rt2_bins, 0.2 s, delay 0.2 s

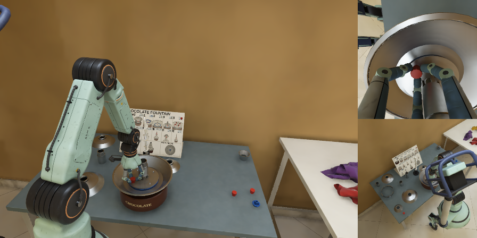R 356 -85 142, 1 0 -100, 91 -42 0, 24, tips 0 -21 147, 15 8 147, -19 11 147. Base. Camera -441 -356 913, 88 6 -47, 9 -100 4

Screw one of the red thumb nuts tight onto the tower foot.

0 128 128 128 128 128 112 247 128 130 126 125 126 126 131 126 126 128 128 128
